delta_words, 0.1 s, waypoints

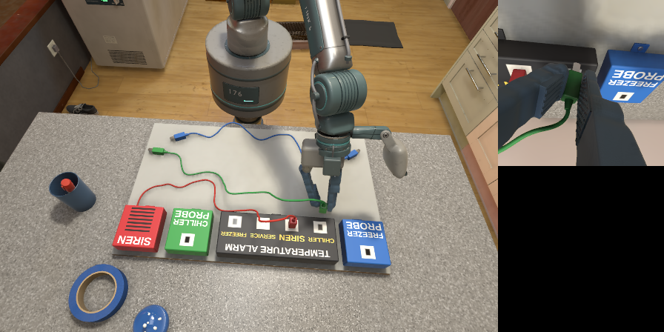R 180 568 262, 8 88 -46, 97 -18 -17, 15. Base. Camera 1574, 1 85 53, 100 -1 0

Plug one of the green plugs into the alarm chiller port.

R right 1 near 10 tipnear 3 ccw 4 tipleft 4 close 15 B500500500
